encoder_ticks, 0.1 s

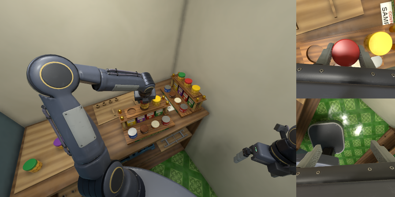R joints -22 -7 -23 120 -25 68 8, 310 -288 232, 0 0 -100, 0 -100 0, 110. L joints 12 20 25 109 -56 53 73, 483 239 195, 32 19 -93, 50 -86 -1, 53. Torso joints 532. Base. Head 23 46. Camera 46 31 727, 63 27 -73, 39 -92 0
1801,1971,1785,3412,1768,2821,2144,110,2190,2278,2338,3289,1407,2649,2882,53,532,0,0,2048,2307,2577

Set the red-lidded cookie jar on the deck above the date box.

1801,1970,1785,3412,1768,2821,2144,110,2190,2285,2331,3299,1394,2634,2895,43,532,0,0,2048,2307,2577
